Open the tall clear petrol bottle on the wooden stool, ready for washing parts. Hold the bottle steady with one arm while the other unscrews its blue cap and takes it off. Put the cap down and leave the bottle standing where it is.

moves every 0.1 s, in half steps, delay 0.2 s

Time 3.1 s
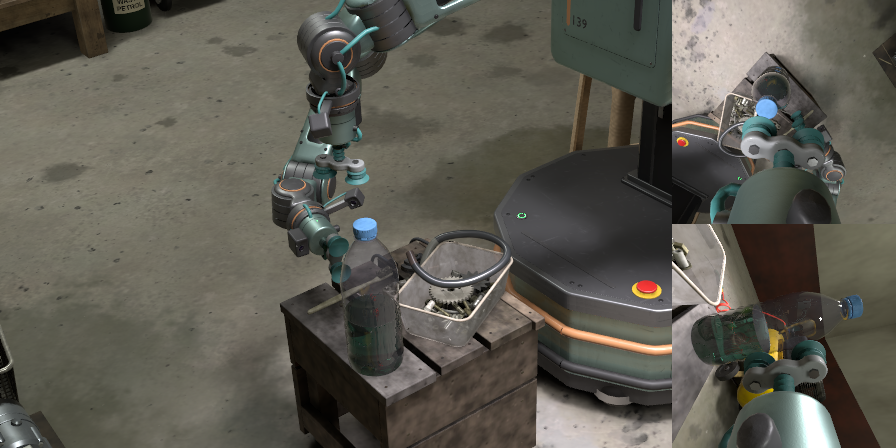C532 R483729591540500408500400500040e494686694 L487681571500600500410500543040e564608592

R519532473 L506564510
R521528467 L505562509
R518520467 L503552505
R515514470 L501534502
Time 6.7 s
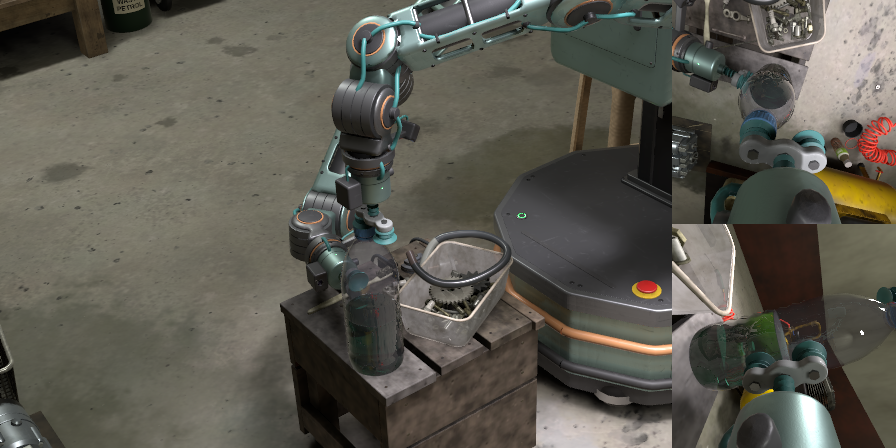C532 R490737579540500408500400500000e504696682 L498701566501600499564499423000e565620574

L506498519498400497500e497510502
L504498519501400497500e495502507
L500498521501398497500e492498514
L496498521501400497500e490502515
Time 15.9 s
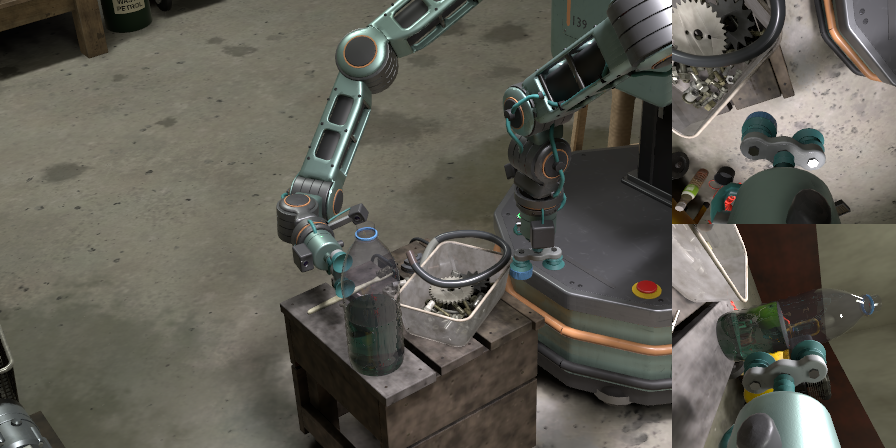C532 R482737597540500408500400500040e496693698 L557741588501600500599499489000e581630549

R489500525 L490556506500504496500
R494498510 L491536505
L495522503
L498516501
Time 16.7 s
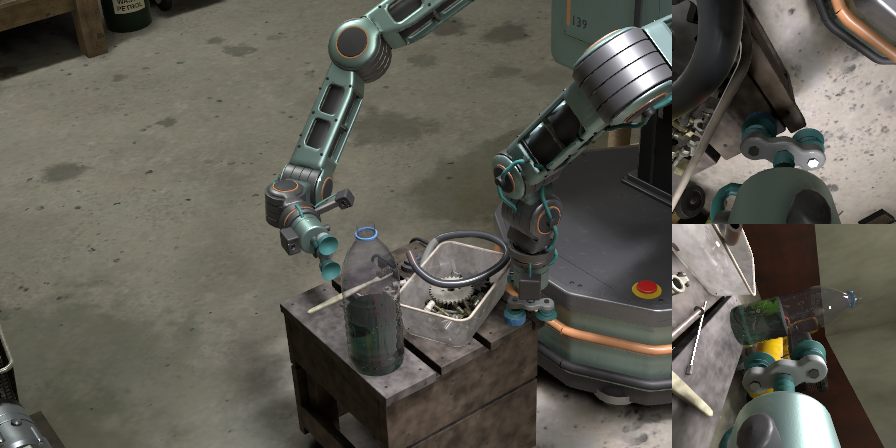C532 R478737605540500408500400500040e495692702 L554759589500600500598500480000e575643552

L500506500499500494530
hold
hold
hold
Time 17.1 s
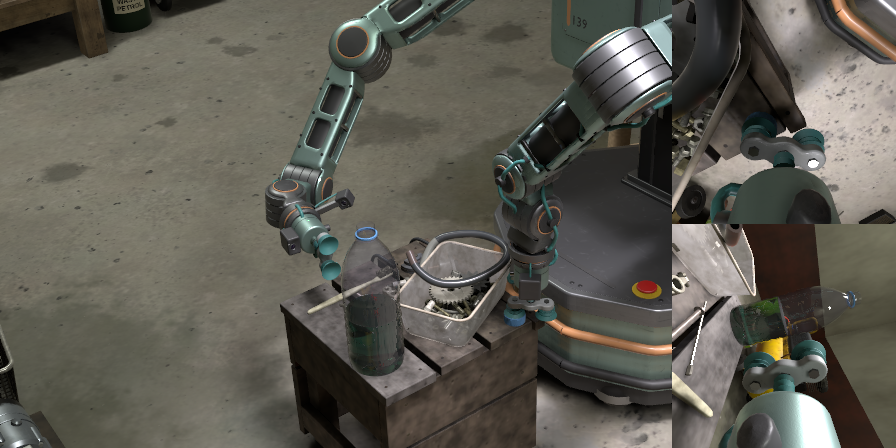C532 R478737605540500408500400500040e495693702 L554759589500600500598500480040e575643552

hold
hold
L500494500
L502480499499500503500e510486490
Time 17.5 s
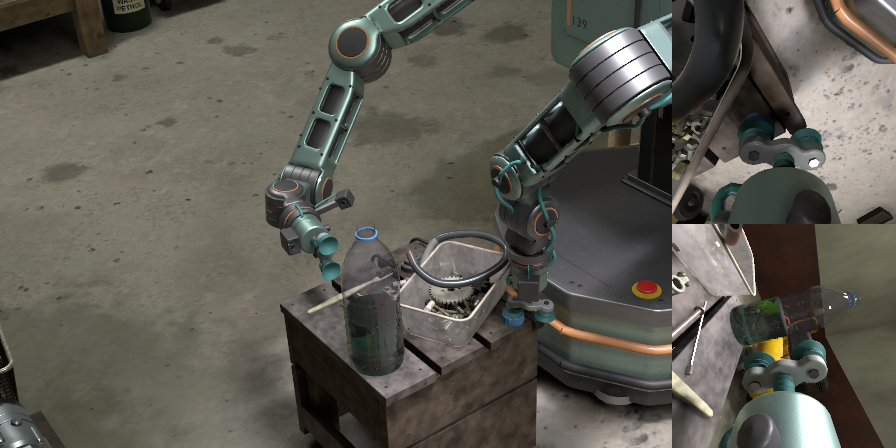C532 R478737605540500408500400500040e495692702 L554759589502600500598498480040e574643553

L503462498500500504500e520474482
L505446497e520456486
L513430495
L521416488
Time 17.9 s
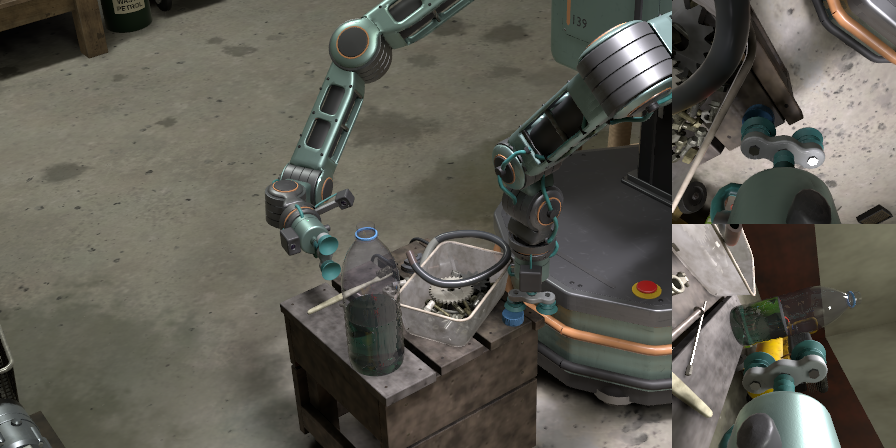C532 R478737605540500408500400500040e495693702 L555752589500600500598500480040e577637551

L531416482
L538424478
L536440479
L526462485
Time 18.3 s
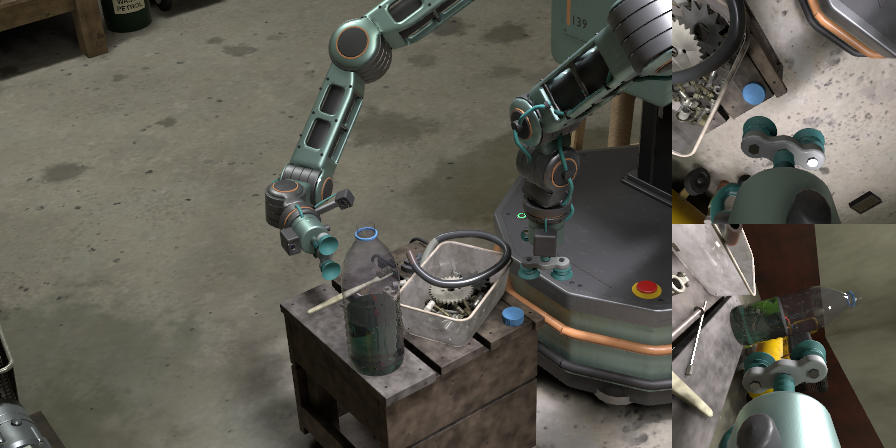C532 R478737605540500408500400500040e495693702 L561734585500600500598500480040e587622547

L514482492
hold
hold
L500500500
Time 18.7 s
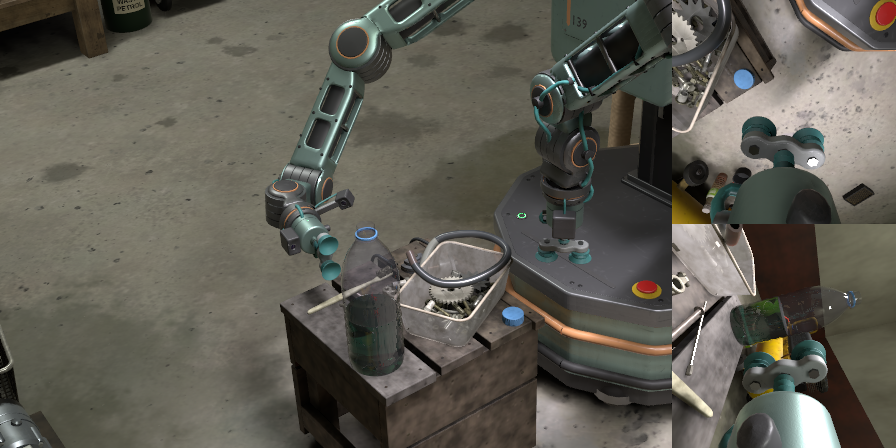C532 R478737605540500408500400500040e495692702 L565728583500600500598500480040e592617545

hold
hold
hold
hold
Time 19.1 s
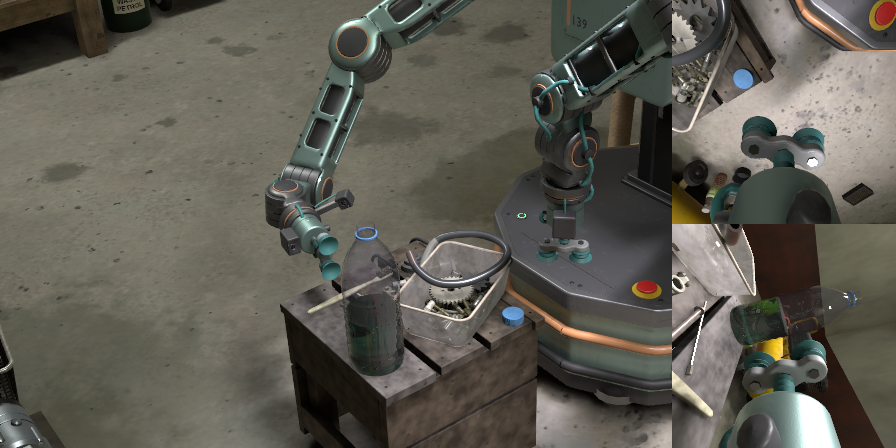C532 R478737605540500408500400500040e495692702 L565728583501600500598499480040e592617545

hold
hold
hold
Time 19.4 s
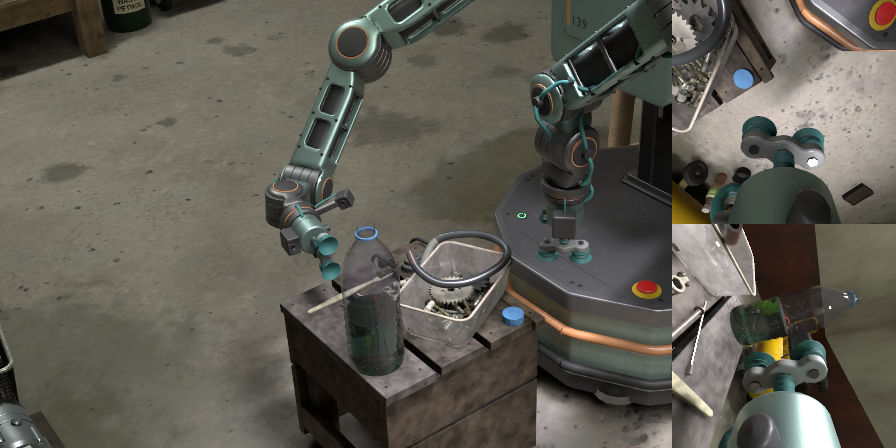C532 R478737605540500408500400500040e495692702 L565728583501600500598499480040e592617545

hold
hold
hold
hold
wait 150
done
